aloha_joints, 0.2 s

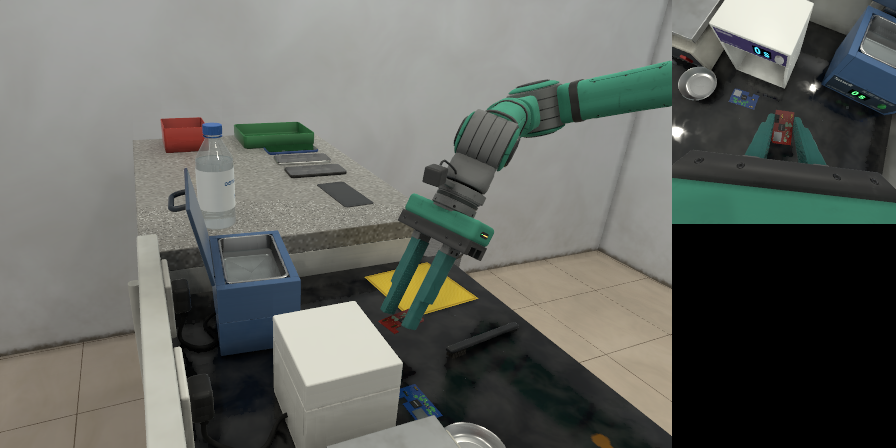R joints -22 71 -94 111 -124 68 32, 158 627 65, -12 47 -87, 97 24 0, 35. Camera -357 949 462, 85 -35 -40, -37 -93 4
[-0.382, 1.242, -1.643, 1.940, -2.162, 1.184, 0.552, 0.27]

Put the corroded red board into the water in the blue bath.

[-0.407, 1.303, -1.563, 1.950, -2.110, 1.259, 0.627, 0.23]
